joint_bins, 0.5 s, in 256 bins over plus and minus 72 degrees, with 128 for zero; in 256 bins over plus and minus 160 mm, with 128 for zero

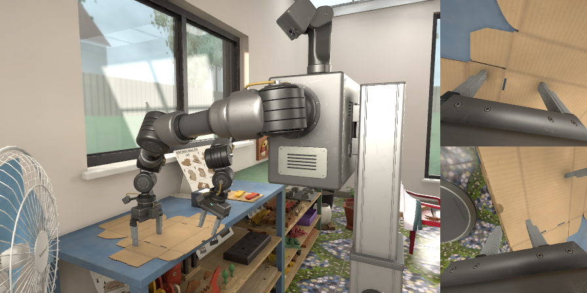R joints 86 -6 -119 105 -71 -30 -68, 442 -10 39, 34 0 -94, 94 0 34, 50. L joints 84 1 -124 52 -58 16 -33, 621 119 15, 0 0 -100, 1 -100 0, 109. Torso joints 774. Base. Camera -152 871 447, 52 -85 -10, -86 -52 -1

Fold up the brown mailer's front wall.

123 129 125 119 135 126 118 117 128 128 128 128 128 128 128 255 128 128 128 128
